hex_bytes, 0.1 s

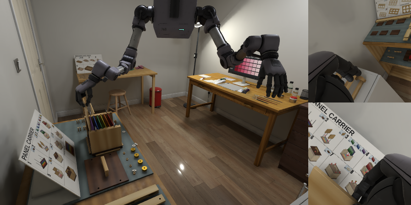R -372 384 855, -4 100 -6, -81 -7 -58, 0, tips 15 39 124, 21 55 125, 5 53 124, -12 43 56, -28 40 51. L 503 234 725, 0 100 0, 10 0 99, 96, tips 15 12 123, 26 -105 124, 5 -106 125, -16 -106 122, -40 -102 103. Base. Camera 669, 1 39 92, 100 -2 0

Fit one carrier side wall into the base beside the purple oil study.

80280381B800800800FF9800800800800800800800800800800800800800800800800800800800800800000800800800800800800800800800800800800800800800800800800
